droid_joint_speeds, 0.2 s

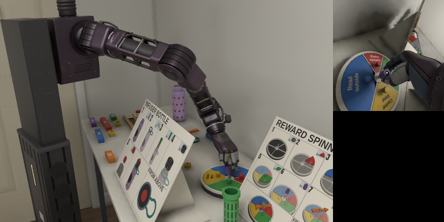R joints 63 72 -111 91 45 -73 146, 334 -504 68, 0 -5 -100, -21 -98 4, 15, tips 13 24 105, 20 52 106, 5 52 105, -8 36 47, -19 36 43. Torso joints 749. Base. Camera -424 -1174 596, 57 76 -31, 79 -62 -5

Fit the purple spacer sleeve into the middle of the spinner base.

[-0.03, -0.18, -0.18, -0.22, 0.02, 0.19, 0.12, 0.99, 0.000, 0.000, 0.000, 0.000, 0.000, 0.000, 0.000, 0.000, 0.000, 0.000, 0.000, 0.000, 0.000, 0.000, 0.000, -0.001, 0.000, 0.000, 0.00]
